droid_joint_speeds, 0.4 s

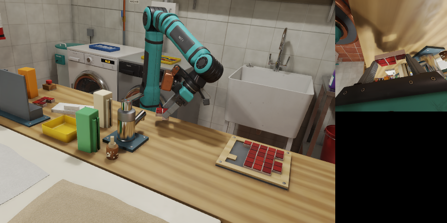R joints -39 -2 110 -34 91 120, 522 207 60, 15 -60 -79, 97 25 0, 77. Camera 1385 408 441, -89 -20 -40, -25 96 8

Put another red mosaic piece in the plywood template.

[-0.11, -0.04, 0.04, -0.15, -0.34, -0.48, 0.39]
